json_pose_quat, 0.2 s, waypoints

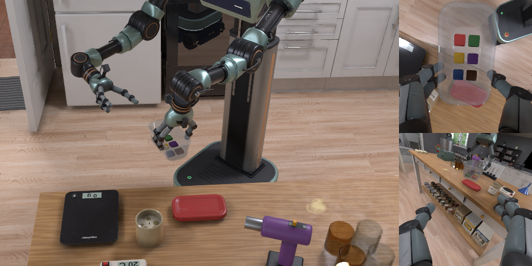R 605 -76 944, 8 97 -24, 95 0 30, 116, tips 0 -67 145, 12 66 147, -12 66 147. L 665 216 973, -5 -23 -97, -93 37 -4, 79, tips 0 50 145, 12 -47 147, -12 -45 147. Camera 1652 1054 2005, -63 -47 -61, -62 78 4
{"right": {"position": [0.605, -0.076, 0.944], "rotation": [0.340, -0.490, -0.618, -0.512], "gripper": 0.116, "thumb": [0.000, -0.067, 0.145], "index": [0.012, 0.066, 0.147], "middle": [-0.012, 0.066, 0.147]}, "left": {"position": [0.665, 0.216, 0.973], "rotation": [0.086, 0.554, -0.824, 0.081], "gripper": 0.079, "thumb": [0.000, 0.050, 0.145], "index": [0.012, -0.047, 0.147], "middle": [-0.012, -0.045, 0.147]}}

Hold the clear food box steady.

{"right": {"position": [0.614, -0.074, 0.954], "rotation": [0.379, -0.525, -0.541, -0.536]}, "left": {"position": [0.668, 0.152, 0.984], "rotation": [0.087, 0.557, -0.822, 0.081], "gripper": 0.064, "thumb": [0.000, 0.032, 0.144], "index": [0.012, -0.030, 0.146], "middle": [-0.012, -0.029, 0.146]}}
